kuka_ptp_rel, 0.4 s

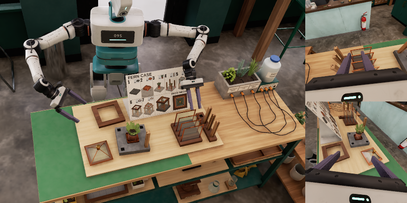R joints 80 59 -83 79 -47 62 -69, 564 -223 200, 20 76 -62, 97 -26 0, 128. L joints 111 83 -116 114 -133 49 59, 575 446 230, 78 14 -61, 17 -99 0, 39. Torso joints 401. Base. Camera 1706 -90 1600, -65 15 -75, 11 99 11

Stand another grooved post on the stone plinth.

R: PTP_REL {A1 -0.03, A2 -0.03, A3 0.00, A4 -0.09, A5 0.03, A6 0.03, A7 -0.06}
L: PTP_REL {A1 -1.61, A2 11.15, A3 2.30, A4 -3.51, A5 7.60, A6 -5.71, A7 -16.27}
